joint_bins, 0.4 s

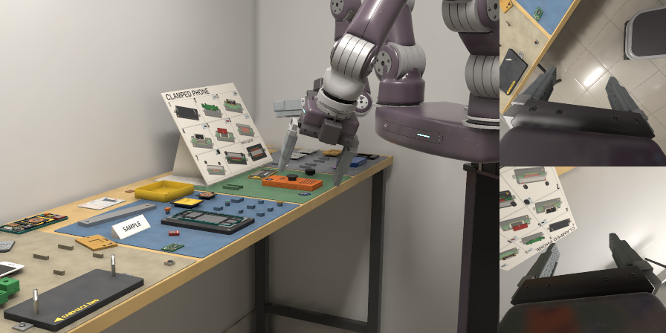R joints 78 14 66 119 -55 -97 1, 294 -422 227, 91 -40 -7, 41 87 27, 94. L joints 17 37 0 105 37 40 26, 494 232 198, 18 -35 -92, -93 24 -28, 94. Torso joints 742. Base. Camera 1009 1365 455, -32 -92 -20, -94 33 0

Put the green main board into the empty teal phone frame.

129 127 127 129 128 128 128 255 128 127 129 127 127 129 129 255 116 128 128 128
